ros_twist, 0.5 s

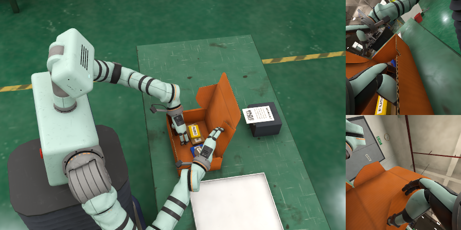R 520 -93 952, 68 54 -50, 40 30 87, 66, tips 13 0 104, 18 79 105, 3 78 105. L 425 43 815, 1 0 -100, -20 98 0, 40, tips 12 -13 105, 18 -66 106, 3 -65 105. Base. Camera 111 -832 2140, 19 59 -78, 95 -32 0

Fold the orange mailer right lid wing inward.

right_twist: {linear: {x: -0.079, y: -0.009, z: 0.003}, angular: {x: 0.00, y: 0.00, z: 0.00}}
right_gripper: {position: 0.038}
right_thumb: {thumb_x: 0.000, thumb_y: 0.031, thumb_z: 0.000}
right_index: {index_x: -0.003, index_y: -0.032, index_z: 0.000}
right_middle: {middle_x: 0.000, middle_y: -0.032, middle_z: 0.000}
left_twist: {linear: {x: 0.000, y: 0.000, z: 0.000}, angular: {x: 0.00, y: 0.00, z: 0.00}}
left_gripper: {position: 0.045}
left_thumb: {thumb_x: 0.001, thumb_y: 0.007, thumb_z: 0.001}
left_index: {index_x: 0.002, index_y: -0.004, index_z: 0.000}
left_middle: {middle_x: 0.000, middle_y: -0.004, middle_z: 0.000}
cmd_vel: {linear: {x: 0.000, y: 0.000}, angular: {z: 0.000}}
